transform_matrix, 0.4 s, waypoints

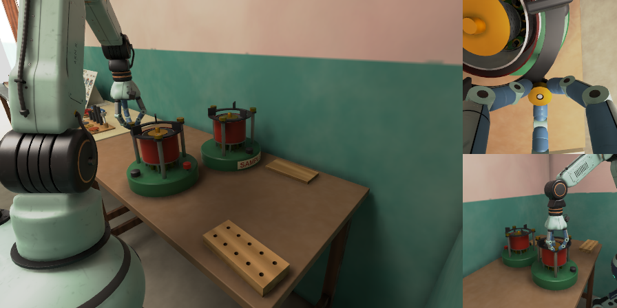R 355 251 220, 0 0 -100, -55 84 0, 21, tips 0 -18 146, 17 8 146, -15 10 146. Base. Camera -246 -485 506, 79 44 -43, 48 -88 -2
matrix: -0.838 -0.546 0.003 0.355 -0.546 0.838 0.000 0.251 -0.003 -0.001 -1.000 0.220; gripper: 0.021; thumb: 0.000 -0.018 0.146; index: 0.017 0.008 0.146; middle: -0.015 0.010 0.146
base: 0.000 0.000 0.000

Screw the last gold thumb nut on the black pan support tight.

matrix: -0.969 0.246 0.003 0.355 0.246 0.969 -0.001 0.250 -0.004 -0.001 -1.000 0.221; gripper: 0.006; thumb: 0.000 -0.006 0.140; index: 0.000 0.002 0.137; middle: 0.000 -0.001 0.137
